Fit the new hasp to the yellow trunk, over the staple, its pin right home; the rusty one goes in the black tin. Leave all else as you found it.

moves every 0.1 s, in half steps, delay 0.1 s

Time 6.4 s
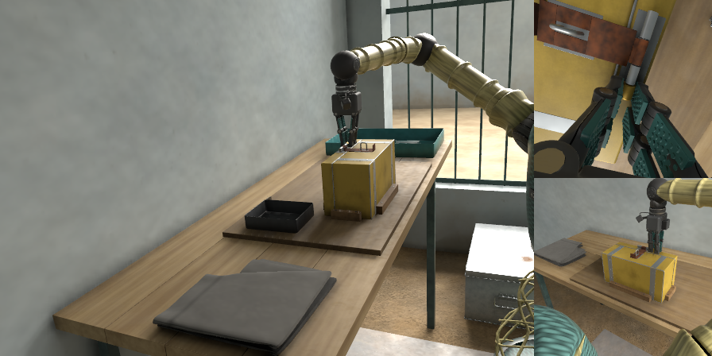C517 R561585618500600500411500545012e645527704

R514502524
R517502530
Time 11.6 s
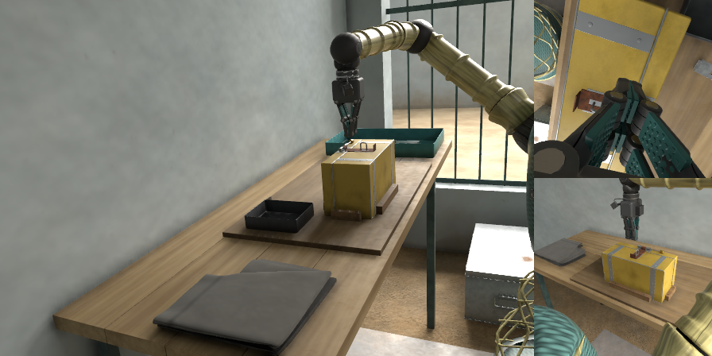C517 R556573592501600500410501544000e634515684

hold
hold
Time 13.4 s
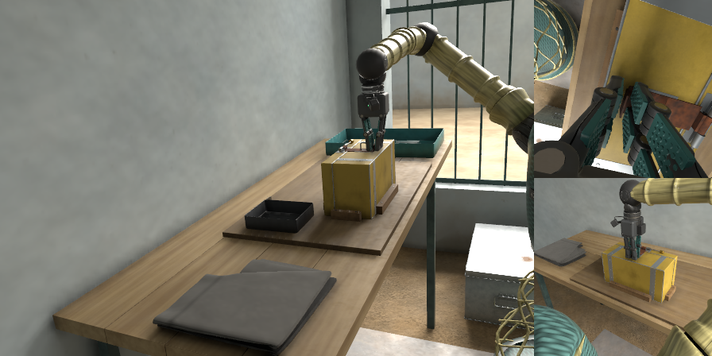C517 R577585595500600500410500544012e643518695

R499502498500500500488
hold
R501502497
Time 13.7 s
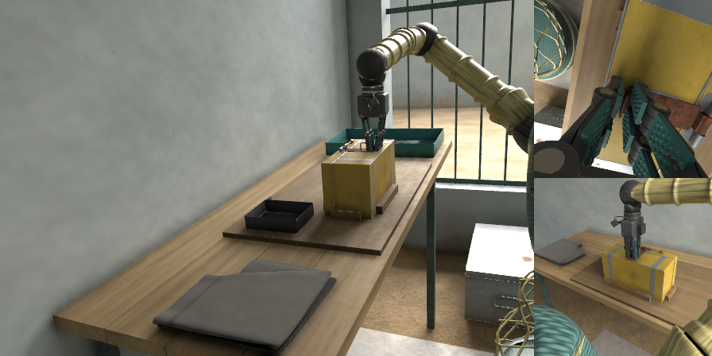C517 R576585595500600500410500544012e643518695

hold
R501498497
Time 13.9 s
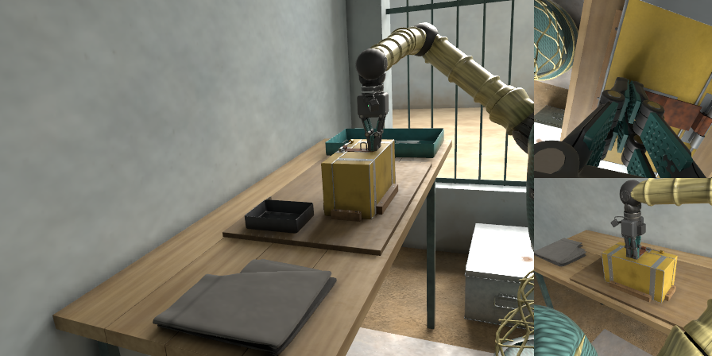C517 R576585595500600500410500544001e643518695

R501482497
R499466498e508490498
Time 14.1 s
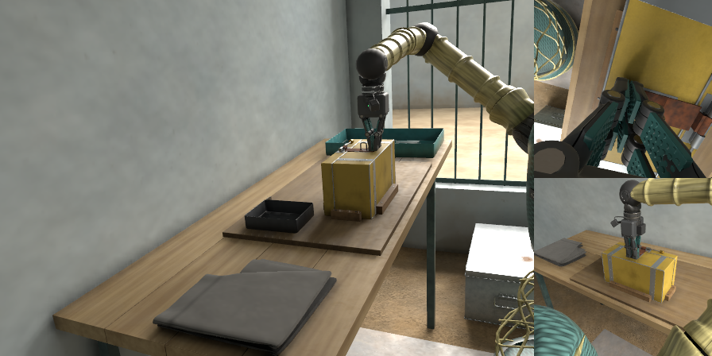C517 R576585595500600500410500544001e643518695

R499462498e505490497
R493468499e504490494
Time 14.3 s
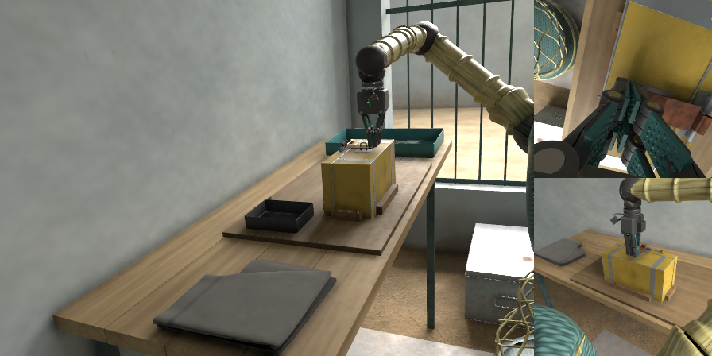C517 R576581595500600500410501544001e643517695

R471472496e492488484
R447474492e480488472
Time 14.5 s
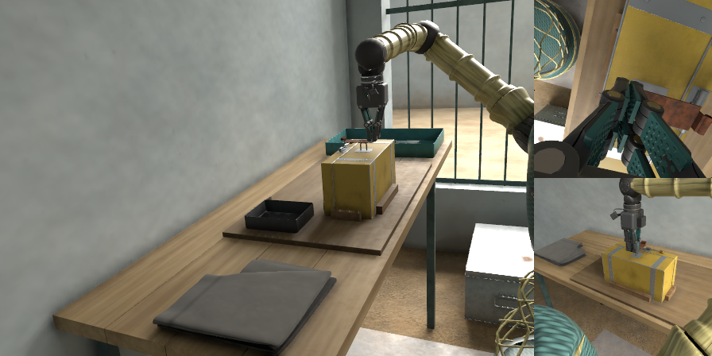C517 R576577595500600500410501544001e644516694

R426480485e465490459
R413488480501500502500e452494452
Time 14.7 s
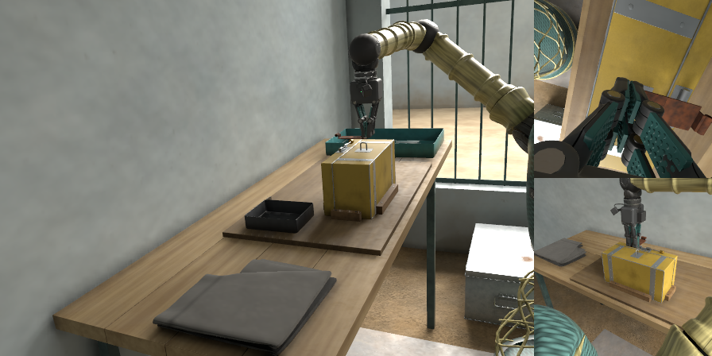C517 R570574595501600500410501544001e641515691

R406500475e447496446
R406512472e443500443
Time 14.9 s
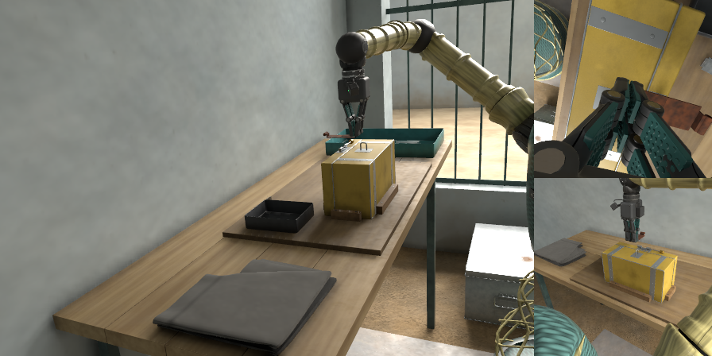C517 R563572593501600500410501544001e636515686

R409524468e443506443
R414534464e443512443
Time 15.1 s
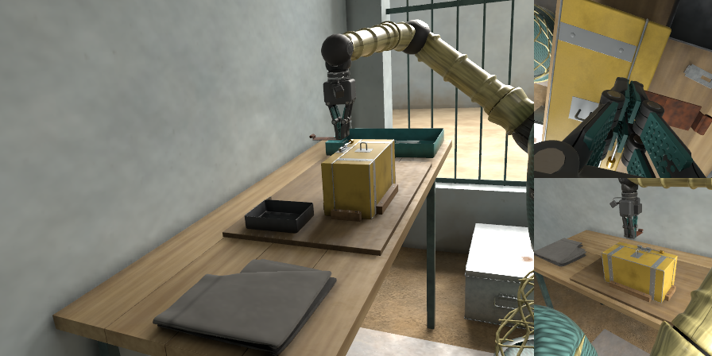C517 R550573590501600500410501544001e629515680

R419544461e442518444
R423550460e444520445
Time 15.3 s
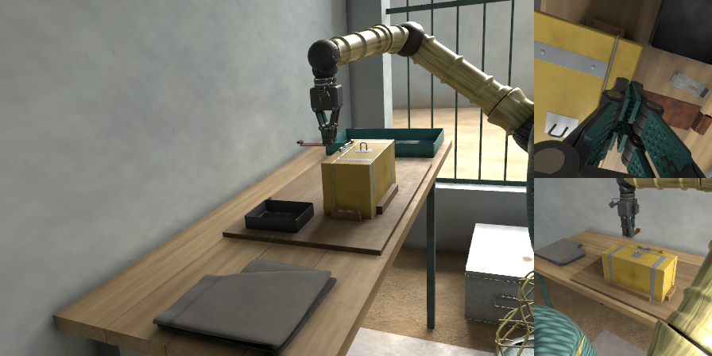C517 R540576586501600500410501544001e623517673

R429556459e447524446
R433562459e450528447
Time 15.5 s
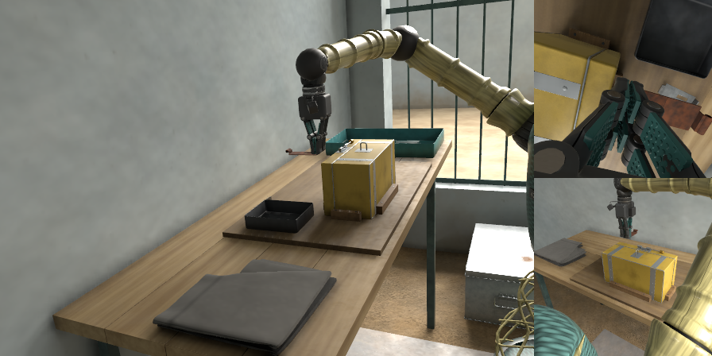C517 R531582582501600500410501544001e616519667

R439568456e451530448
R445572455e453532449
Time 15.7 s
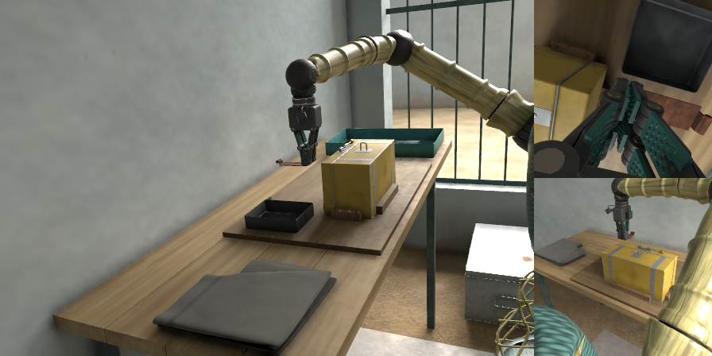C517 R524588577501600500410501544001e610523661

R452574456e457534452
R458574458e460534455
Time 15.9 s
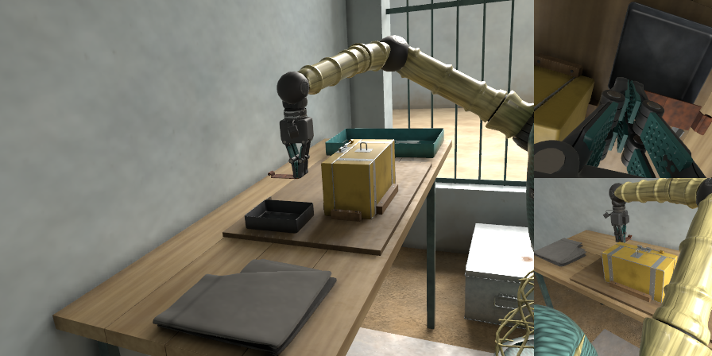C517 R518596572501600500410501544001e604527655

R470560466e472526465
R485542474e482516476
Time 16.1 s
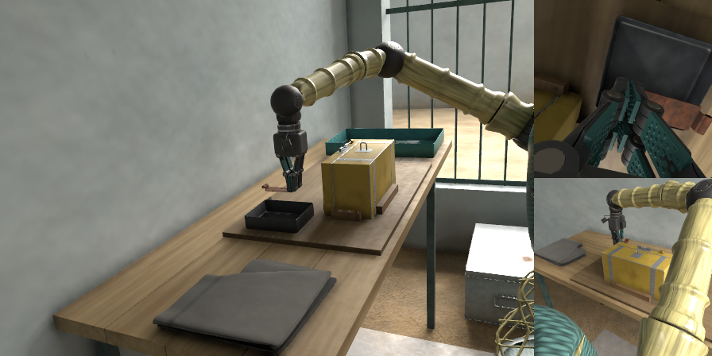C517 R513604568501600500410501544001e600531650

R493520486e493506490
R499508494
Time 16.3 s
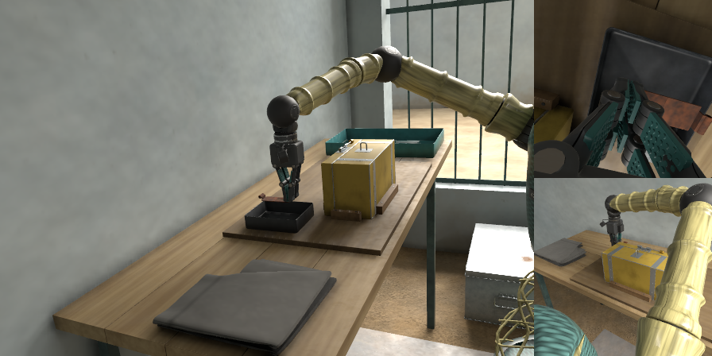C517 R511608566501600500410501544001e597533647

hold
hold
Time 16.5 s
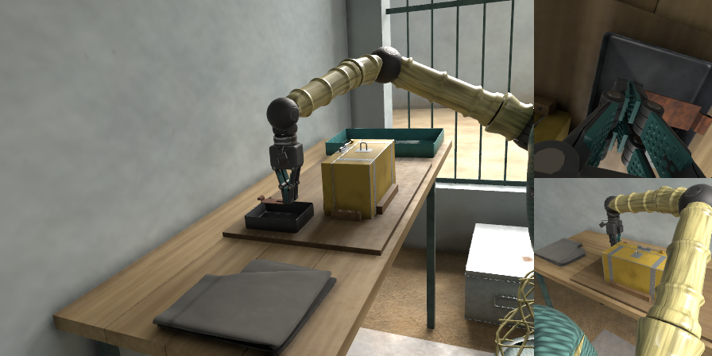C517 R510609564500600500410500544001e597534646

R501524502
R502548504
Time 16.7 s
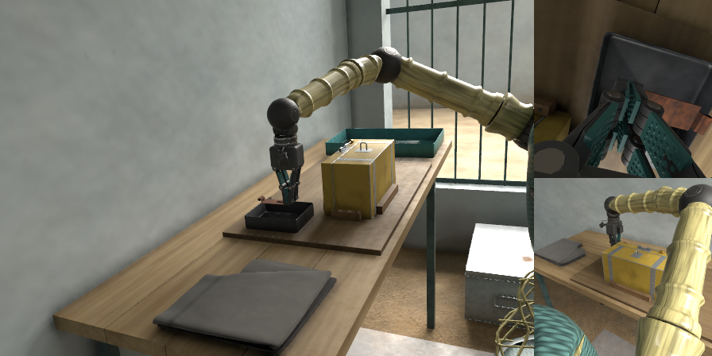C517 R511609564500600500410500544001e597534646

R500554504
R500544504e495518507
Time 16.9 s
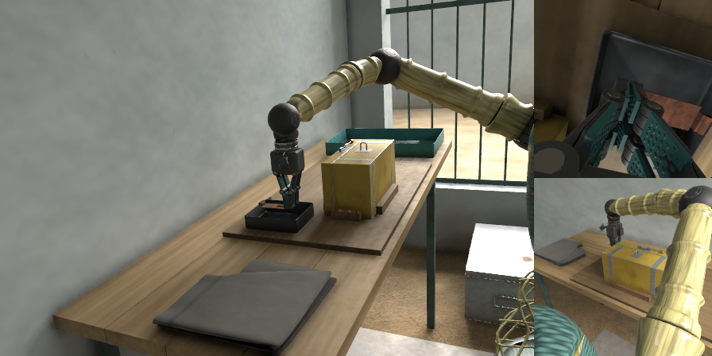C517 R511615565500600500410500544001e596535647

R503538501e494516505
R502534499e495512503
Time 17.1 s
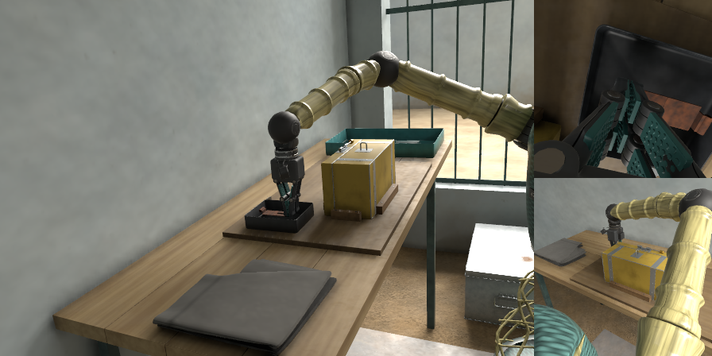C517 R510618565500600500410500544001e595537647

R500520500
hold
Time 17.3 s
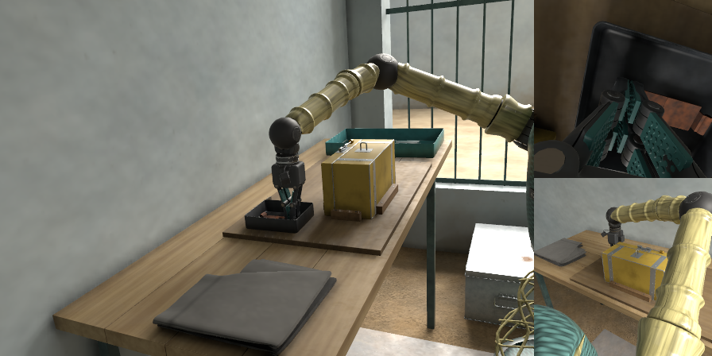C517 R511623565500600500410500544001e595539648

R502500499
hold
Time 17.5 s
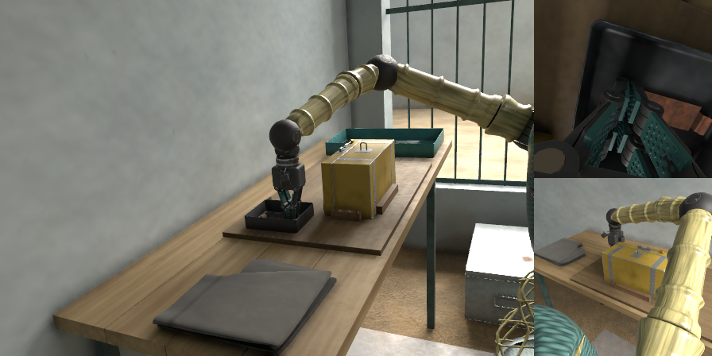C517 R511624566500600500410500544001e594539648

R501500497500500500510
R502500499500500500507
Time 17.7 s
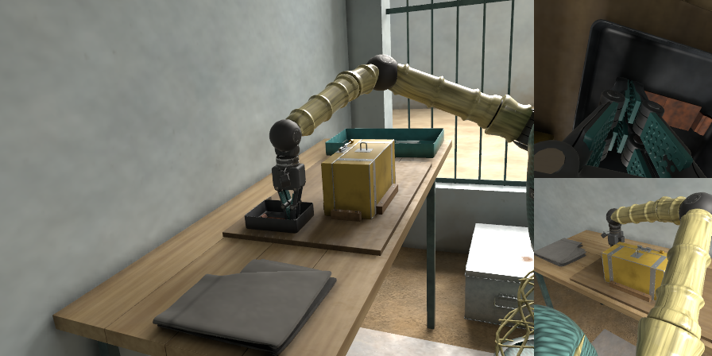C517 R511624566500600500410500544001e594539648

hold
hold
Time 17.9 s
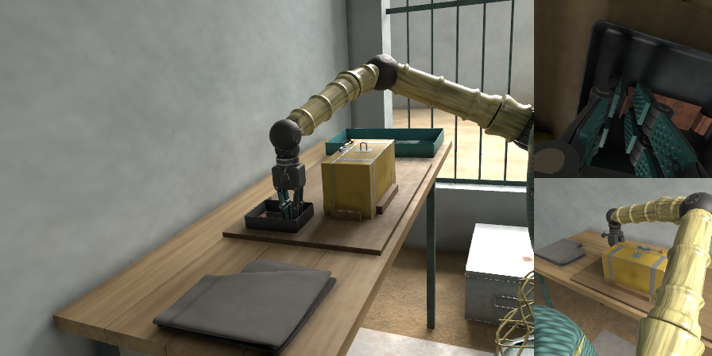C517 R511624566500600500410500544013e594539648

R499498498
R499484498
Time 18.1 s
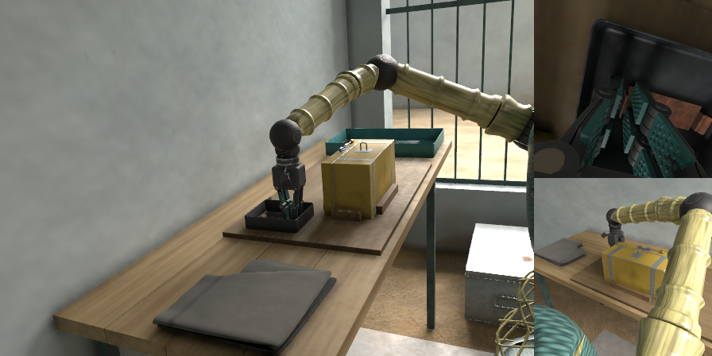C517 R511624566500600500410500544013e595539648

R500470500
R496468511501502502500
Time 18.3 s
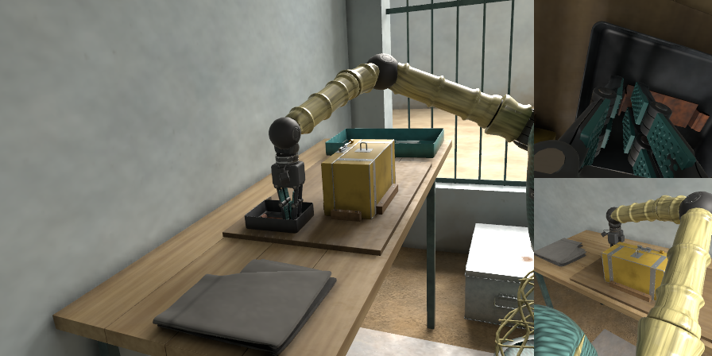C517 R510622566500600500410500544013e595539648

R490472525
R479472548500504500500e510494520
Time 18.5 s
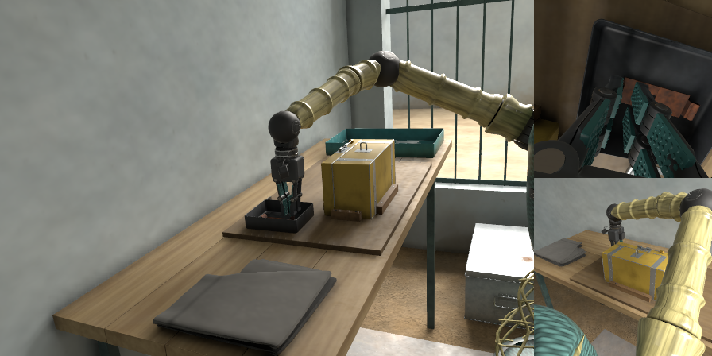C517 R510618567499600500411499545013e596537648

R471470568499508498500e509500529
R466474581500508500500e511502532
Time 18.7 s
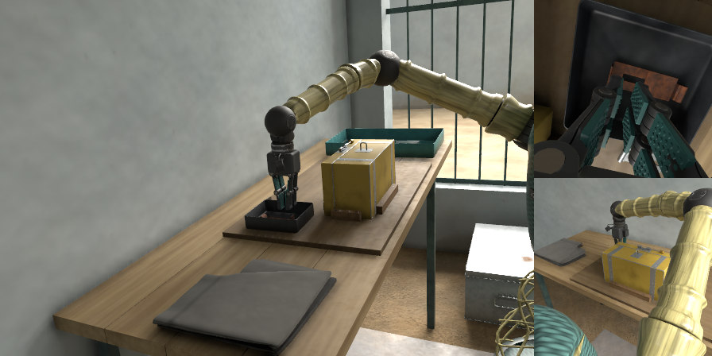C517 R507614574500600500412500547013e597536650

R466482585500508500500e512504534
R468490591502508499500e512506534
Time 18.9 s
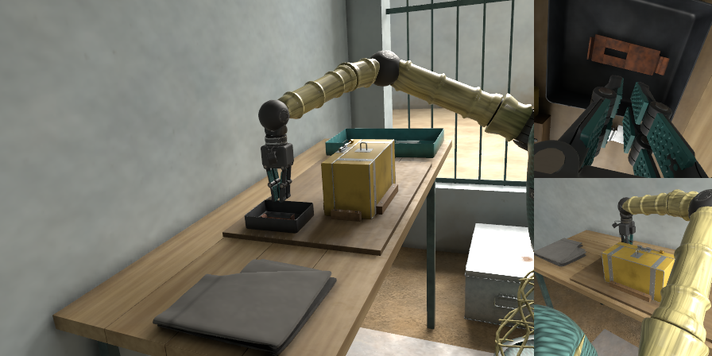C517 R503612583500600500413500550013e598537654

R471496592502508499500e509510533
R472504589501508502500e509512533
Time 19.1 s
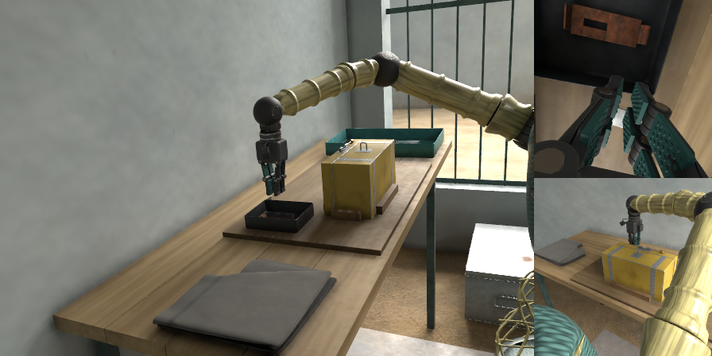C517 R500611591500600500414500552013e599538658

R475508586501508502500e509512531
R480510570
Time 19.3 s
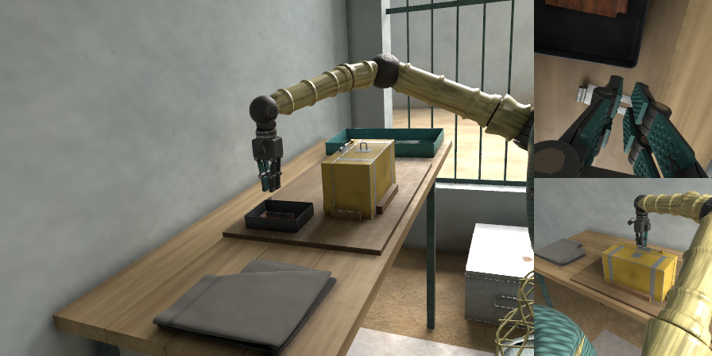C517 R496611603500600500416500555013e600540662

R487510546500502500500
R495506522
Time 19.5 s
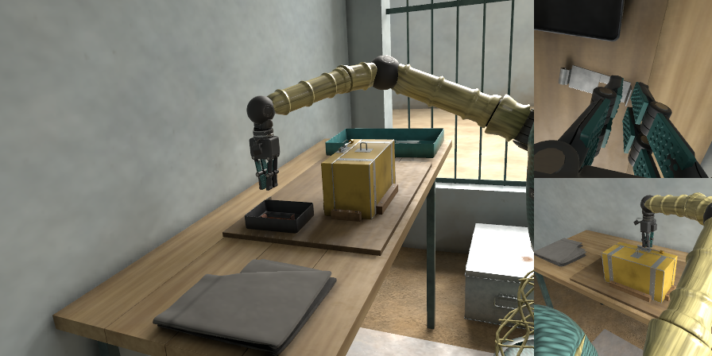C517 R494612610500600499417500556013e601541665

R500502504
R501500497503500501500
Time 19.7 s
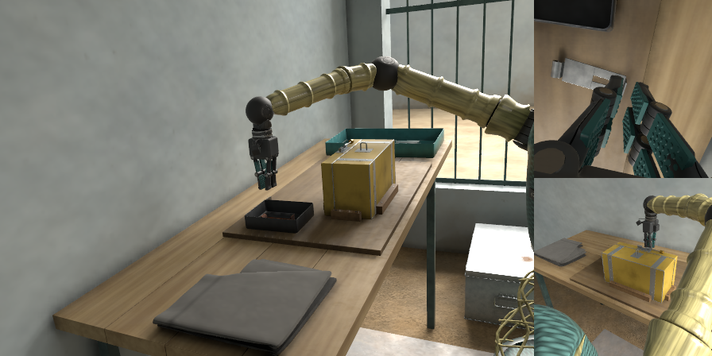C517 R494613612500600499417501556013e601542666

hold
R501504497
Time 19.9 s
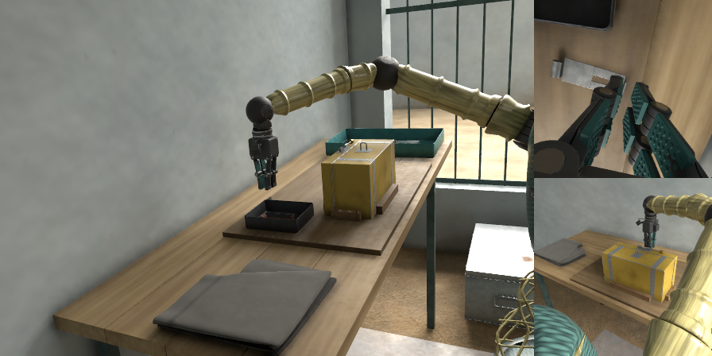C517 R494612612500600500417500556013e601542666

R502522499500502500500
R500540500
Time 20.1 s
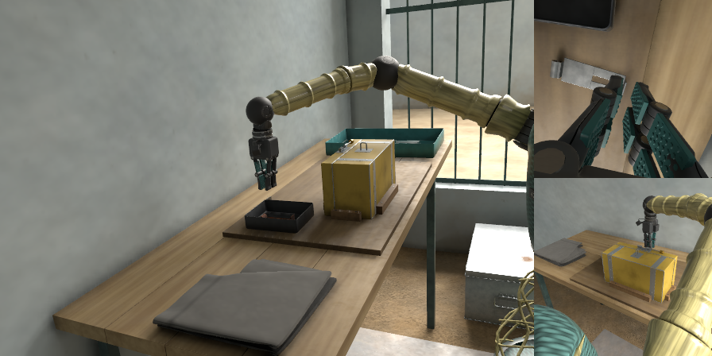C517 R494613612500600500418500557013e601542666

R500544500
R500538500
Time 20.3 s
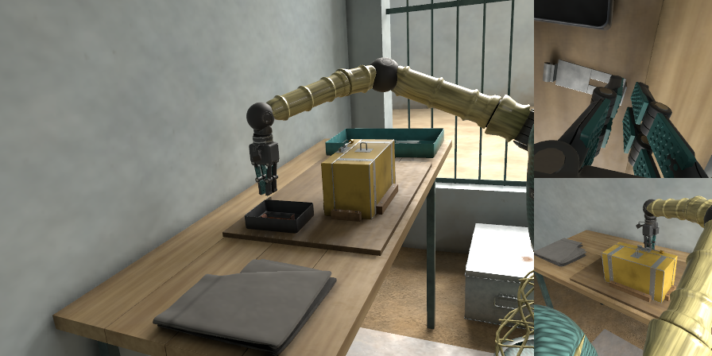C517 R494618612500600500418500557013e600543666

R502532499e496514506
R502528499e496514506
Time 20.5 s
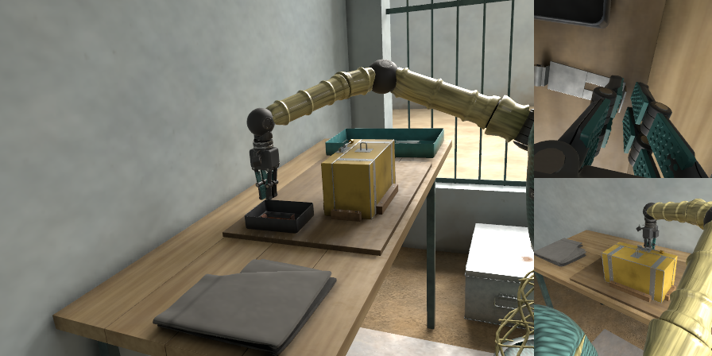C517 R493622613500600500418500557013e600544666

R500518500
hold
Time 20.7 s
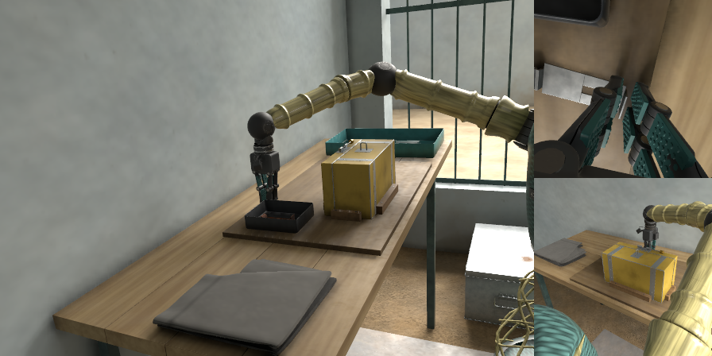C517 R493625613500600500418500557013e599546667

hold
hold
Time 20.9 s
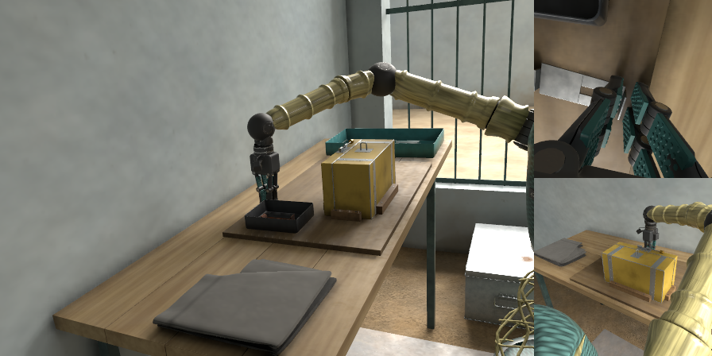C517 R493625613500600500418500557013e599547667

R501500497500500500487
hold
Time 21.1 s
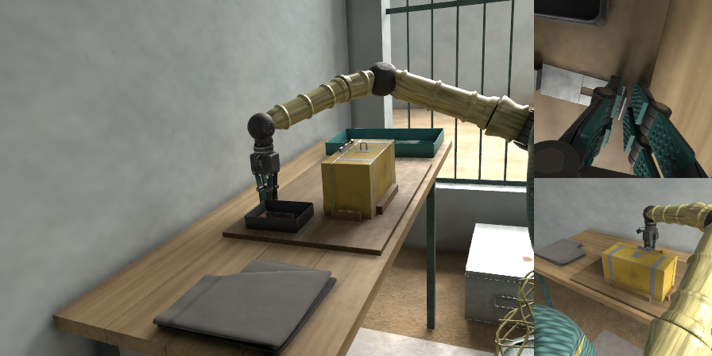C517 R493625613500600500418500557013e599547667

hold
hold
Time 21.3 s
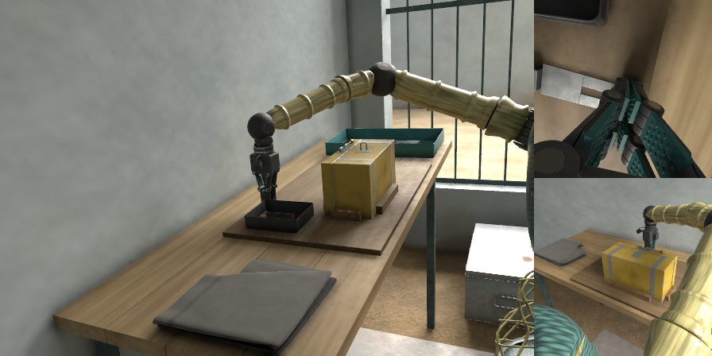C517 R493625613500600500418500557001e599547667

R502496499
R504478498
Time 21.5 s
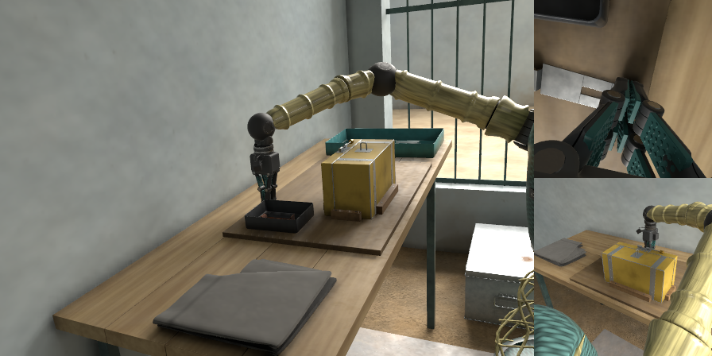C517 R493625613500600500418500557001e599547667

R507458497500502500500
R517446494500508500500
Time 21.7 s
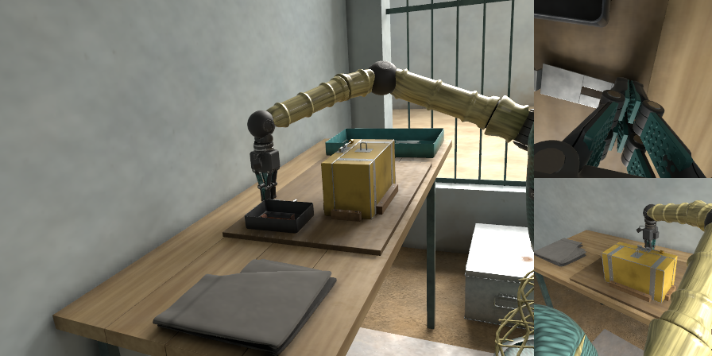C517 R494622613500600500418500557001e600546667

R530446492500514500500e522464509
R539448492500522500500e528464516
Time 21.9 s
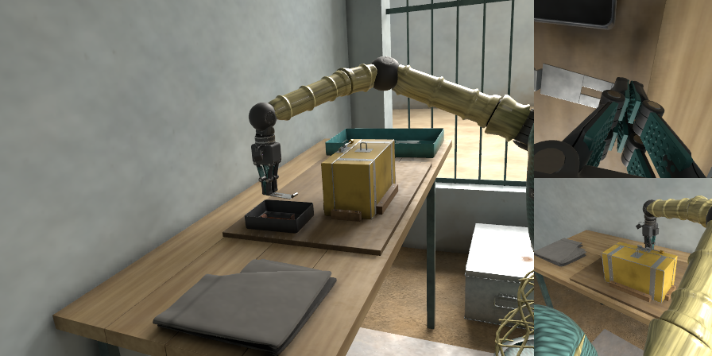C517 R495617612500600500420500559001e601542667

R542452491499532498500e529462515
R546456489499540498500e530458512
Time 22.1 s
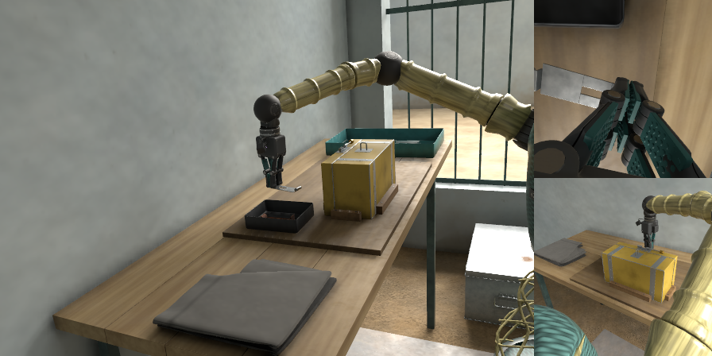C517 R500610611499600500427499568001e604538669

R548458488502548499500e534454510
R552460488502556499500e535454508
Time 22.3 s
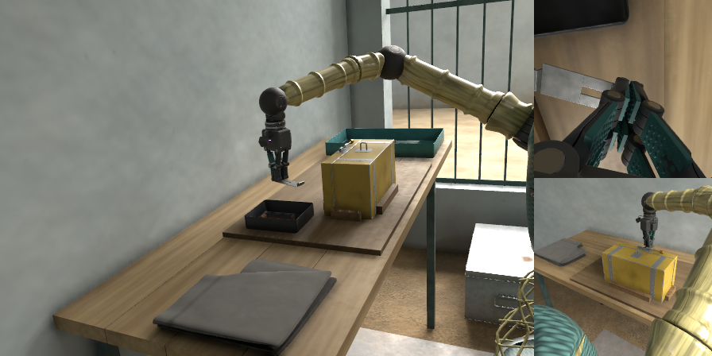C517 R505605610499600500439500579001e608534671

R552460488499560498500
R552462488499560498500
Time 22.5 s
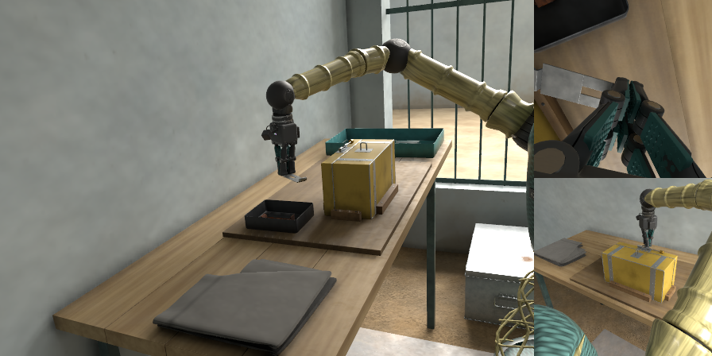C517 R511601609499600501458499591001e612529672

R552464488499562498500
R554464487499562498500e540454505
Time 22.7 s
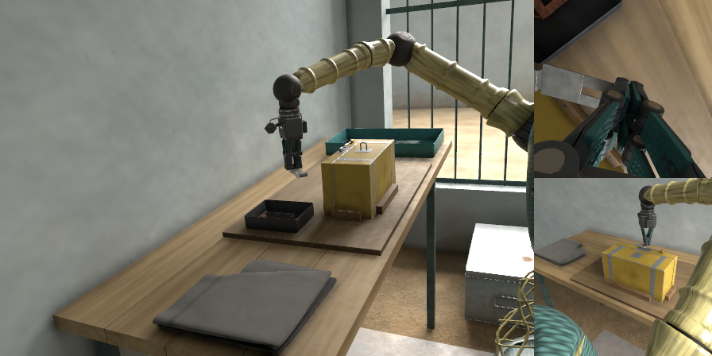C517 R517597608500600500480499598001e616523672

R554464487499562498500e542456504
R555466489499562498500e544454499
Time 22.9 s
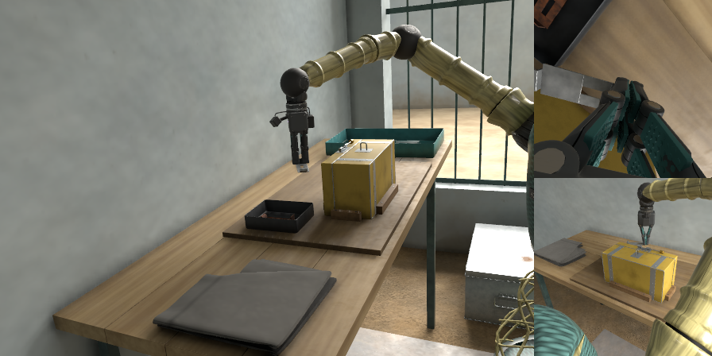C517 R523593607500600500504500600001e621518673

R554466487500562500500e545452496
R555466485500562500500e547452495
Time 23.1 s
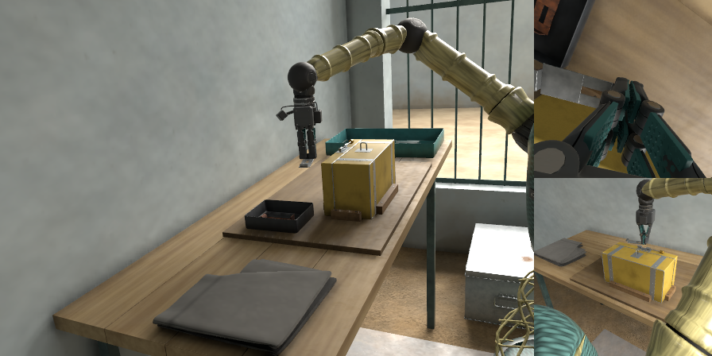C517 R529589606500600500528500596001e626513673

R556468486499562498500
R556468486499562498500
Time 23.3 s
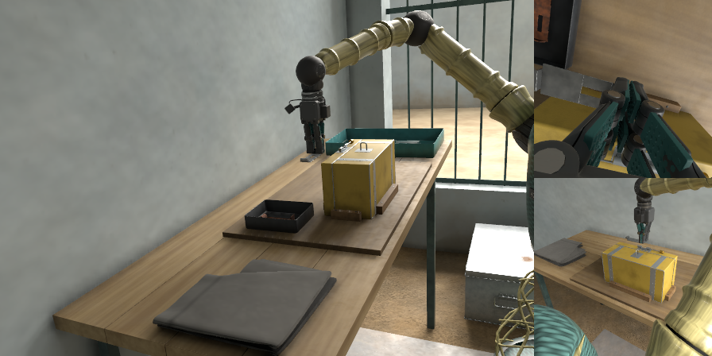C517 R535585604500600500550500587001e631508673

R556468486499560498500e551452486
R556468486500560500500e553454485
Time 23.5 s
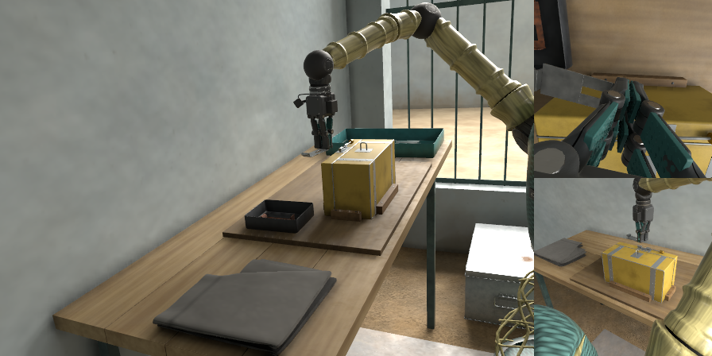C517 R541582603500600500569500572001e636502671

R556468486500562500500e556452482
R556468486499562498500e557452479
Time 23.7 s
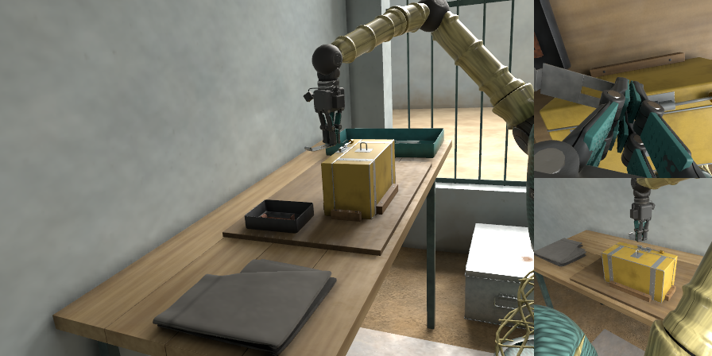C517 R547578602500600500584500554001e642497670

R556470486499562498500e559452476
R557472486500562500500e562454472
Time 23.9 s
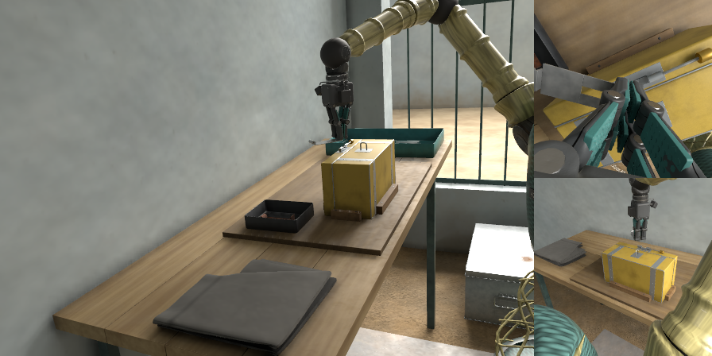C517 R553575601500600500595500533001e649492668

R557472486502560499500e565454469
R557472486499558498500e564456467
